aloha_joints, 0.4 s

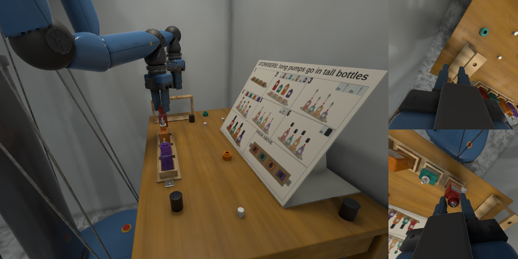R joints -53 9 88 0 -97 -169, 332 116 120, 0 1 -100, -67 74 0, 35. L joints 23 2 103 0 -105 0, 416 357 151, 0 0 -100, 39 -92 0, 26. Torso joints 783. Base. Camera 341 -562 315, 14 91 -40, 98 -18 -5
[0.399, 0.028, 1.798, 0.003, -1.824, 0.001, 0.27, -0.920, 0.164, 1.533, 0.004, -1.692, -2.956, 0.37, 0.783, 0.000, 0.000, 0.000]

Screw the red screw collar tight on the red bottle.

[0.400, 0.028, 1.797, 0.003, -1.824, 0.001, 0.27, -0.920, 0.164, 1.533, 0.004, -1.692, -2.955, 0.00, 0.783, 0.000, 0.000, 0.000]
